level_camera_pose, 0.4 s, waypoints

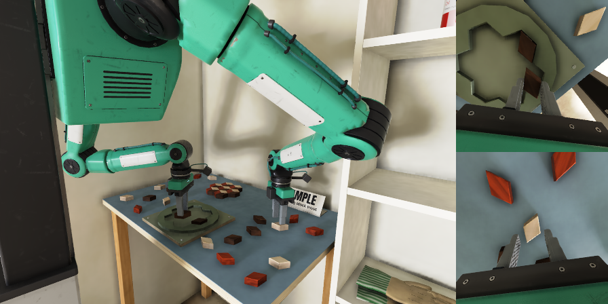R 179 406 807, -1 100 0, 27 0 -96, 42. L -157 379 806, 0 100 0, -22 0 -97, 28. Camera 452, 0 21 98, 100 0 0
R545602452499600500527500404042 L461595452500600500478500403028

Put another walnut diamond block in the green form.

R546602452500600500526500403042 L461595449500600500475500403000
